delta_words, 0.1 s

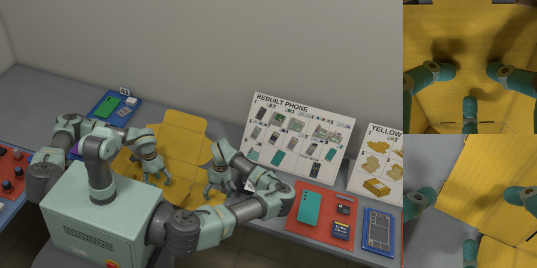R 136 1315 998, 0 100 0, -94 0 34, 79, tips 0 -47 146, 42 24 147, -41 24 147. L -98 1332 1050, 21 98 -6, -16 9 98, 40, tips 0 28 145, 22 -13 145, -26 -15 147. Base. Camera 2151, 4 71 71, 100 -6 0

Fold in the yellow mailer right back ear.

R right 15 down 3 away 51 tipaway 0 open 1t500499500i500500500m500500500 L down 8 near 3 tipnear 1 open 5t500502502i505498502m500500500 B500500500
